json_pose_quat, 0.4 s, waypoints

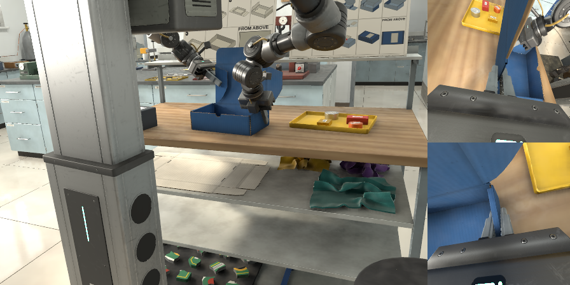R 541 -94 30, 55 -1 -84, 0 -100 1, 9. L 594 109 149, -7 -82 -57, -100 5 5, 6. Base. Camera -595 -582 331, 81 50 -29, 51 -86 -5
{"right": {"position": [0.541, -0.094, 0.030], "rotation": [0.007, 0.958, 0.000, 0.286], "gripper": 0.009}, "left": {"position": [0.594, 0.109, 0.149], "rotation": [0.351, 0.619, -0.632, 0.306], "gripper": 0.006}, "base": [0.000, 0.000, 0.000]}

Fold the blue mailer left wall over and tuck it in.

{"right": {"position": [0.541, -0.094, 0.029], "rotation": [0.007, 0.958, 0.000, 0.287], "gripper": 0.024}, "left": {"position": [0.595, 0.108, 0.149], "rotation": [0.349, 0.620, -0.631, 0.309], "gripper": 0.000}}
